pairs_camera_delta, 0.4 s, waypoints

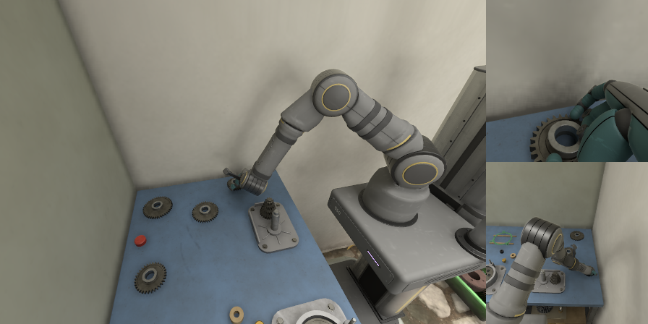R -32 78 853, -55 45 70, 46 -54 71, 29, tips 13 11 91, 13 68 92, 5 36 61. Base. Camera 586, -1 -80 -60

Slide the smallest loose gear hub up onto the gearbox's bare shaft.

position x=+0 y=+4 z=+3 grip=-18 thumb thumb_x=+1 thumb_y=+13 thumb_z=+0 index index_x=+1 index_y=-11 index_z=+0 middle middle_x=+0 middle_y=+0 middle_z=+2 | base forward=+0 left=+0 turn_left=+0.0
